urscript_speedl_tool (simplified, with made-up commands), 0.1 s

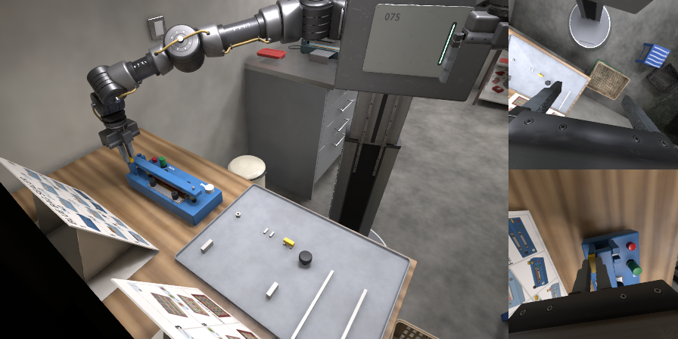R -444 588 792, 0 100 -1, 58 1 81, 11. L 457 249 586, 0 100 0, 96 0 -30, 110. Camera 714, -2 64 77, 100 2 0

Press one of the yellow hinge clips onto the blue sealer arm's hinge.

right: speedl(in_tool([0.002, -0.002, 0.008, 0.00, 0.00, 0.00]), a=5)
right: rq_move(254)
left: speedl(in_tool([0.000, 0.000, 0.000, 0.00, 0.00, 0.00]), a=5)
left: rq_move(0)
